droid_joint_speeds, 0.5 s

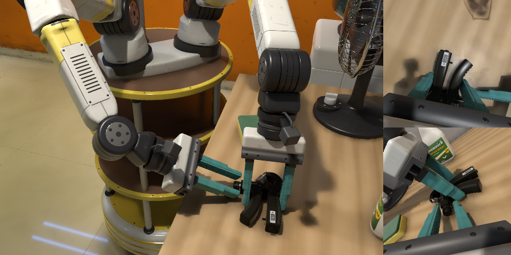R joints 37 53 28 90 50 44 -100, 734 -134 25, 39 80 -46, 73 -57 -38, 30. L joints -15 62 9 52 -14 56 -13, 798 -102 21, 20 -16 -97, -61 -79 0, 60. Camera 1170 -463 551, -72 38 -58, 46 89 1

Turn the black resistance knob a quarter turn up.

[0.01, -0.01, 0.01, 0.02, 0.00, -0.04, -0.05, 1.00, 0.00, 0.00, 0.00, 0.00, 0.00, 0.00, 0.00, 0.54]
